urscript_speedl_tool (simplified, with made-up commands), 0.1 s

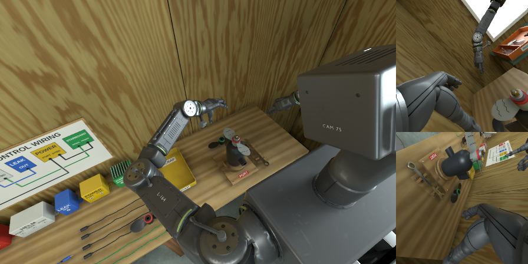R 353 750 729, 6 86 51, -98 14 -13, 81, tips 13 -11 103, 20 89 104, 5 90 105, -9 33 56, -18 32 50. L 28 622 609, 29 93 24, -73 37 -57, 81, tips 13 10 103, 18 -89 104, 3 -90 105, -11 -90 102, -24 -88 86. Base. Camera 976, -8 77 63, 99 10 0

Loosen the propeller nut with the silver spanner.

right: speedl(in_tool([0.094, 0.135, 0.019, -0.60, 0.75, -0.04]), a=5)
right: rq_move(0)
right: set_thumb([0.000, 0.000, 0.000])
right: set_index([0.000, 0.000, 0.000])
right: set_middle([0.000, 0.000, 0.000])
right: set_ring([0.000, 0.000, 0.000])
right: set_little([0.000, 0.000, 0.000])
left: speedl(in_tool([0.000, 0.000, 0.000, 0.00, 0.00, 0.00]), a=5)
left: rq_move(0)
left: set_thumb([0.000, 0.000, 0.000])
left: set_index([0.000, 0.000, 0.000])
left: set_middle([0.000, 0.000, 0.000])
left: set_ring([0.000, 0.000, 0.000])
left: set_little([0.000, 0.000, 0.000])
set_base([0.000, 0.000, 0.00])
